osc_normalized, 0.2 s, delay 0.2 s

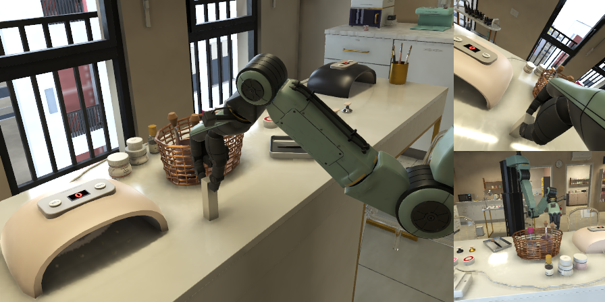R 601 -246 96, 8 5 -100, 53 -85 0, 9, tips 19 37 149, 20 78 150, 8 53 90, -13 48 79. Camera 597 495 493, -4 -91 -41, -100 6 -4

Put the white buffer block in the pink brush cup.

[0.000, 0.000, 0.000, 0.000, 0.000, 0.000, 1.00, 0.001, 0.014, -0.001, 0.000, -0.020, -0.008, 0.000, 0.001, -0.009, 0.000, -0.006, -0.006]
